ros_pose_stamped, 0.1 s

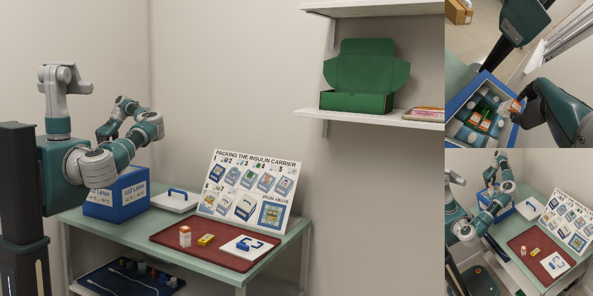R 422 198 276, -2 11 -99, -100 -7 1, 15, tips 16 27 124, 15 68 125, 7 45 64, -10 43 57, -22 42 52. Base. Camera -716 -1089 677, 83 52 -22, 54 -84 2
pose: {position: {x: 0.4224, y: 0.1981, z: 0.2757}, orientation: {x: -0.730, y: 0.681, z: 0.045, w: 0.033}}
gripper: {position: 0.0146}
thumb: {thumb_x: 0.0155, thumb_y: 0.0266, thumb_z: 0.1243}
index: {index_x: 0.0148, index_y: 0.0675, index_z: 0.1254}
middle: {middle_x: 0.0068, middle_y: 0.0448, middle_z: 0.0642}
ring: {ring_x: -0.0101, ring_y: 0.0427, ring_z: 0.0571}
little: {little_x: -0.0219, little_y: 0.0416, little_z: 0.0520}
base: {forward: 0.0000, left: 0.0000, turn_left: 0.000}

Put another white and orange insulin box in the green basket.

pose: {position: {x: 0.4226, y: 0.1983, z: 0.2551}, orientation: {x: -0.732, y: 0.678, z: 0.046, w: 0.037}}
gripper: {position: 0.0000}
thumb: {thumb_x: 0.0154, thumb_y: 0.0321, thumb_z: 0.1226}
index: {index_x: 0.0160, index_y: 0.0610, index_z: 0.1235}
middle: {middle_x: 0.0068, middle_y: 0.0449, middle_z: 0.0643}
ring: {ring_x: -0.0102, ring_y: 0.0429, ring_z: 0.0570}
little: {little_x: -0.0216, little_y: 0.0416, little_z: 0.0519}
base: {forward: -0.0001, left: 0.0000, turn_left: 0.000}
